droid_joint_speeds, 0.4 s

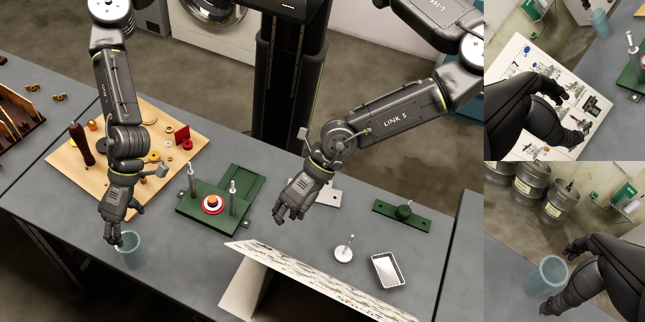R joints 75 15 -104 57 54 -41 67, 675 -65 132, 0 11 -99, 100 -2 -1, 75, tips 13 -5 104, 20 84 105, 6 83 106, -9 34 55, -18 33 50. L joints 93 62 -124 113 42 -34 59, 497 240 173, 0 0 -100, -94 35 0, 50, tips 13 -8 105, 20 -70 106, 5 -71 105, -9 -34 56, -18 -33 50. Torso joints 806. Base. Camera 964 340 985, -53 -25 -81, -45 89 2

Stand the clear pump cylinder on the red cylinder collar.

[-0.10, -0.22, 0.07, -0.44, 0.04, 0.03, 0.04, 0.07, 0.000, 0.000, 0.000, 0.000, 0.000, 0.000, 0.000, 0.000, 0.000, 0.000, 0.000, 0.000, 0.000, 0.000, 0.000, 0.00, 0.00, 0.00, 0.00, 0.00, 0.00, 0.00, 0.38, 0.000, 0.000, 0.000, 0.000, 0.000, 0.000, 0.000, 0.000, 0.000, 0.000, 0.000, 0.000, 0.000, 0.000, 0.000, 0.000, 0.000, 0.000, 0.000]
